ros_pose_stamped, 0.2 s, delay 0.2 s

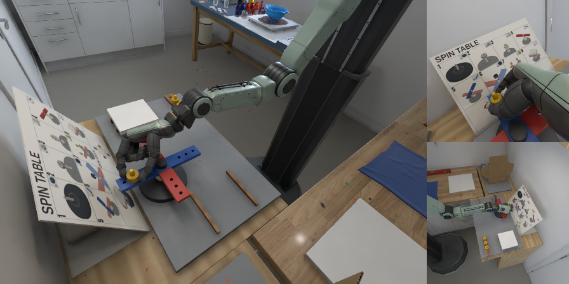R 856 -3 123, 60 55 -58, 68 -73 0, 19, tips 21 30 149, 20 82 150, 9 54 76, -13 52 67. Base. Camera 933 363 606, -49 -50 -71, -79 61 11
pose: {position: {x: 0.8565, y: -0.0027, z: 0.1230}, orientation: {x: -0.827, y: -0.324, z: -0.428, w: 0.166}}
gripper: {position: 0.0188}
thumb: {thumb_x: 0.0205, thumb_y: 0.0300, thumb_z: 0.1487}
index: {index_x: 0.0200, index_y: 0.0820, index_z: 0.1502}
middle: {middle_x: 0.0085, middle_y: 0.0539, middle_z: 0.0760}
ring: {ring_x: -0.0134, ring_y: 0.0517, ring_z: 0.0671}
base: {forward: 0.0000, left: 0.0000, turn_left: 0.000}

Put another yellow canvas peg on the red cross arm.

pose: {position: {x: 0.8564, y: -0.0027, z: 0.1229}, orientation: {x: -0.827, y: -0.324, z: -0.428, w: 0.166}}
gripper: {position: 0.0267}
thumb: {thumb_x: 0.0195, thumb_y: 0.0231, thumb_z: 0.1488}
index: {index_x: 0.0190, index_y: 0.0879, index_z: 0.1502}
middle: {middle_x: 0.0075, middle_y: 0.0525, middle_z: 0.0884}
ring: {ring_x: -0.0133, ring_y: 0.0489, ring_z: 0.0777}
